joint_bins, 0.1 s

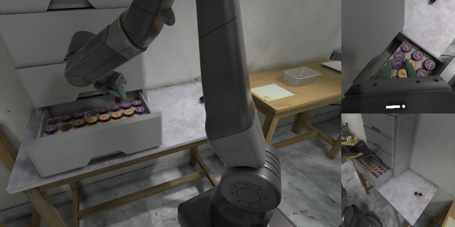R joints -40 27 95 -36 59 -68, 526 174 188, 38 -34 -86, -78 -62 -10, 36. Torso joints 324. Base. Camera -117 288 536, 74 -37 -57, -45 -89 -1

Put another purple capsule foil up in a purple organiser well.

120 141 114 121 142 134 80 128 128 128 128
